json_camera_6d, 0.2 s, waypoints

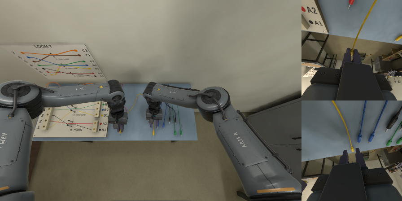R 19 157 808, -1 78 63, 100 2 -1, 25. L -177 168 734, -3 78 63, 100 6 -2, 11. Base. Head 0 69. Camera 862, 0 -36 -93
{"right": {"position": [0.019, 0.157, 0.808], "rotation": [0.019, -0.627, 0.779, 1.000, 0.021, -0.008], "gripper": 0.025}, "left": {"position": [-0.177, 0.168, 0.734], "rotation": [0.054, -0.624, 0.779, 0.998, 0.061, -0.021], "gripper": 0.011}, "base": [0.000, 0.000, 0.000], "head": [0.000, 1.200]}

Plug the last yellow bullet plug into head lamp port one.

{"right": {"position": [0.018, 0.178, 0.811], "rotation": [0.019, -0.627, 0.779, 1.000, 0.021, -0.008], "gripper": 0.025}, "left": {"position": [-0.177, 0.168, 0.734], "rotation": [0.054, -0.624, 0.779, 0.998, 0.061, -0.021], "gripper": 0.000}, "base": [0.000, 0.000, 0.000], "head": [0.002, 1.200]}
